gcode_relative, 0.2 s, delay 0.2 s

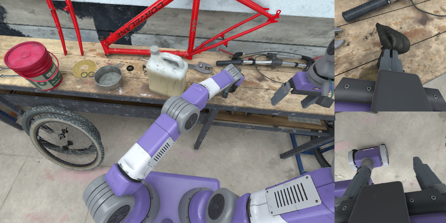R 390 -376 290, 0 0 -100, 0 -100 0, 92. L 651 -276 96, 60 -37 -71, -52 -85 0, 4. Camera 35 7 779, 48 5 -87, 11 -99 0

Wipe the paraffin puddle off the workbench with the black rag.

T2 G91 G1 X0.1 Y4.1 Z-26.2 A0.0 B0.0 C0.0 S0.0
